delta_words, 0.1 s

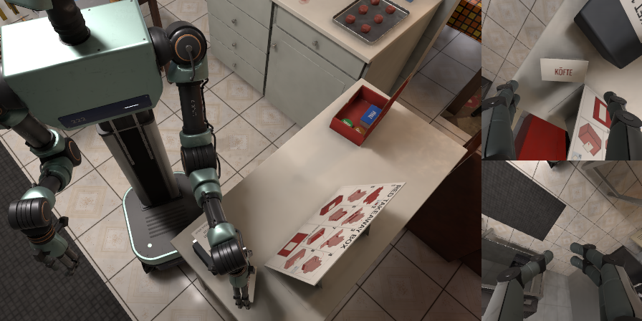R -482 993 217, -1 95 -32, 99 -4 -16, 25, tips 0 -22 146, 12 21 147, -12 21 147. L 32 1060 201, 21 98 -3, 13 0 99, 126, tips 0 75 145, 12 -74 147, -12 -74 147. Base. Camera 2024, 1 87 49, 100 -1 0

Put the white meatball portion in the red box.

R right 0 close 1t500500500i500500500m500500500 L left 1 down 31 away 1 ccw 1t500500501i500500500m500500500 B500500500
